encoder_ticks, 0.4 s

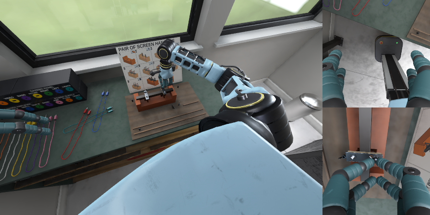R joints 38 55 -36 98 64 -100 40, 474 -340 133, 0 0 -100, 97 -23 0, 2, tips 18 -10 130, 19 8 129, -19 7 129, -19 -7 129. L joints 134 58 -105 121 -59 98 -28, 361 199 379, 0 0 -100, 0 -100 0, 112, tips 19 66 131, 19 -66 131, -19 -66 131, -19 66 131. Torso joints 744. Base. Head -36 58. Camera 108 -41 629, 42 -31 -85, -59 -81 0
2476,2679,1641,3164,2777,908,2507,2,18,-10,130,19,8,129,-19,7,129,-19,-7,129,3572,2704,853,3424,1379,3160,1734,112,19,66,131,19,-66,131,-19,-66,131,-19,66,131,744,0,0,2048,1636,2713

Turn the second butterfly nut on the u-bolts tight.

2461,2681,1656,3179,2776,903,2691,0,19,-10,130,19,7,130,-19,7,129,-19,-7,130,3572,2703,853,3423,1380,3160,1733,112,19,66,131,19,-66,131,-19,-66,131,-19,66,131,744,0,0,2048,1636,2713
